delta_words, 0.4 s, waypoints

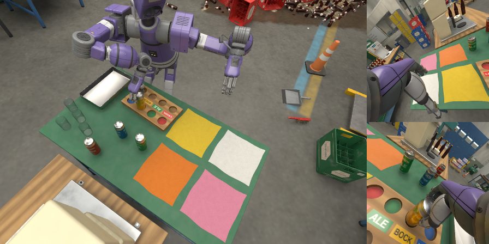R -205 910 728, 0 100 0, -54 0 -84, 45, tips 15 13 125, 24 74 125, 6 72 125, -10 43 56. L 252 696 669, 0 100 0, 18 0 98, 96, tips 15 12 123, 21 -106 124, 4 -106 125, -13 -107 122. Base. Camera 1035, 5 85 53, 100 -6 0

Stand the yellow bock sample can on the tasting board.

R down 9 close 15t502528495i498486497m500487496 L right 0 B500500500
